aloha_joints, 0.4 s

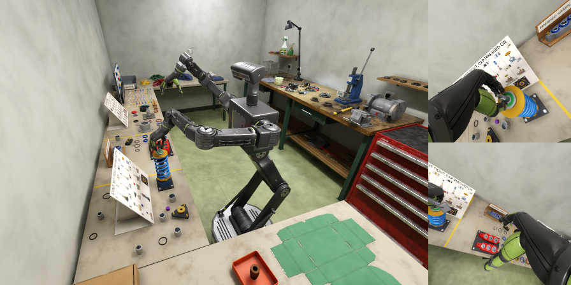R joints 143 69 -96 106 -88 101 -135, 403 -361 522, 0 0 -100, 98 -20 0, 96, tips 15 -13 123, 24 106 124, 6 106 125, -10 41 66, -22 39 60. L joints 95 -4 -89 72 57 -83 77, 553 -121 282, 1 1 -100, -100 1 -1, 21, tips 15 -28 124, 21 -63 125, 4 -63 125, -10 -40 66, -22 -40 59. Torso joints 462. Base. Camera 607 951 929, -30 -80 -51, -94 35 0
[1.653, -0.069, -1.555, 1.262, 1.002, -1.450, 1.347, 0.21, 0.015, -0.028, 0.124, 0.021, -0.063, 0.125, 0.004, -0.063, 0.125, -0.010, -0.040, 0.066, -0.022, -0.040, 0.059, 2.496, 1.208, -1.683, 1.851, -1.531, 1.771, -2.349, 1.00, 0.015, -0.013, 0.123, 0.024, 0.106, 0.124, 0.006, 0.106, 0.125, -0.010, 0.041, 0.066, -0.022, 0.039, 0.060, 0.462, 0.000, 0.000, 0.000]

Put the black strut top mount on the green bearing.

[1.658, 0.091, -1.553, 1.457, 1.005, -1.471, 1.374, 1.00, 0.015, 0.011, 0.123, 0.023, -0.105, 0.125, 0.006, -0.105, 0.126, -0.010, -0.040, 0.067, -0.022, -0.040, 0.059, 2.498, 1.207, -1.682, 1.851, -1.529, 1.774, -2.348, 1.00, 0.015, -0.013, 0.123, 0.024, 0.106, 0.124, 0.006, 0.106, 0.125, -0.010, 0.041, 0.066, -0.021, 0.039, 0.060, 0.462, 0.000, 0.000, -0.001]
